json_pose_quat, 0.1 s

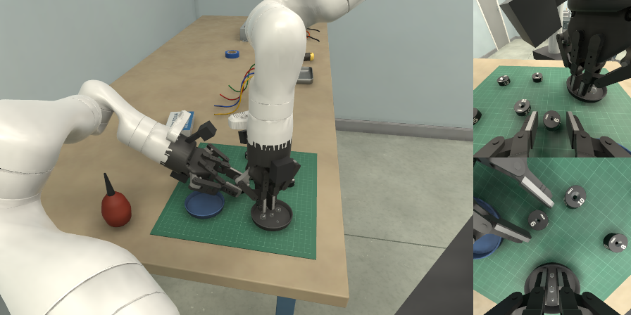R 423 22 882, 0 0 -100, -26 -97 0, 11. L 516 31 875, -66 -56 -50, -65 76 0, 40. Camera 102 362 1307, 63 -53 -57, -65 -76 -2
{"right": {"position": [0.423, 0.022, 0.882], "rotation": [0.001, -0.992, 0.130, -0.001], "gripper": 0.011}, "left": {"position": [0.516, 0.031, 0.875], "rotation": [0.470, 0.298, -0.813, 0.172], "gripper": 0.040}}

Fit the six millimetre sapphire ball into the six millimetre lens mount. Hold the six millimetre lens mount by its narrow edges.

{"right": {"rotation": [0.000, -0.991, 0.134, -0.001], "gripper": 0.000}, "left": {"position": [0.516, 0.031, 0.876], "gripper": 0.022}}
